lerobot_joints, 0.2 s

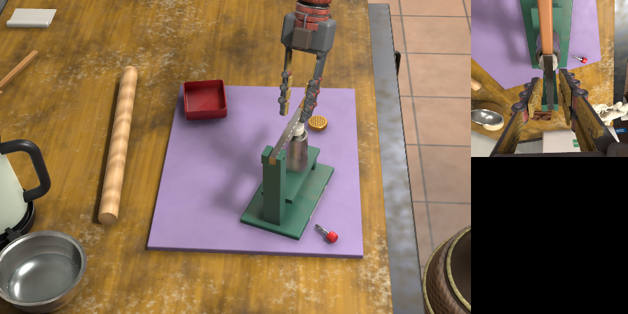R joints -23 20 24 76 25 47 -66, 654 358 239, 10 38 -92, -96 27 0, 32. Torso joints 248. Camera 576 1534 1224, 12 -72 -69, -99 -14 -3
{"j1.pos": -23.0, "j2.pos": 19.9, "j3.pos": 24.3, "j4.pos": 75.9, "j5.pos": 24.7, "j6.pos": 47.4, "j7.pos": -66.2, "grip.pos": 24, "t1.pos": 247.9}

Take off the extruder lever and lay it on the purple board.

{"j1.pos": -22.9, "j2.pos": 20.4, "j3.pos": 25.2, "j4.pos": 76.3, "j5.pos": 25.3, "j6.pos": 45.8, "j7.pos": -67.2, "grip.pos": 24, "t1.pos": 247.9}
